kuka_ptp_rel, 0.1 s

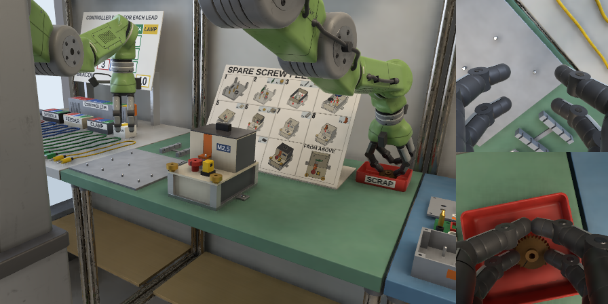R joints 13 27 27 30 164 65 -111, 725 -335 46, 47 -8 -88, -18 -98 0, 0, tips 18 -7 144, 18 6 142, -18 19 147, -18 -20 147. L joints 21 -15 64 55 132 132 -25, 468 348 95, 0 0 -100, 71 70 0, 40, tips 18 28 147, 18 -28 146, -18 -29 147, -18 28 147. Torso joints 825. Base. Camera -265 -447 335, 82 50 -29, 53 -85 3

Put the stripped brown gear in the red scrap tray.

R: PTP_REL {A1 -0.03, A2 0.35, A3 -0.62, A4 -0.28, A5 0.20, A6 -0.65, A7 0.22}
R: SET_thumb({thumb_x 0.0, thumb_y -3.6, thumb_z 1.5})
R: SET_index({index_x 0.0, index_y 5.2, index_z 2.3})
R: SET_middle({middle_x 0.0, middle_y 5.5, middle_z 2.5})
R: SET_ring({ring_x 0.0, ring_y -5.0, ring_z 2.0})
L: PTP_REL {A1 -0.02, A2 0.12, A3 -0.18, A4 -0.05, A5 0.10, A6 -0.17, A7 0.13}
L: GRIP(40.5)
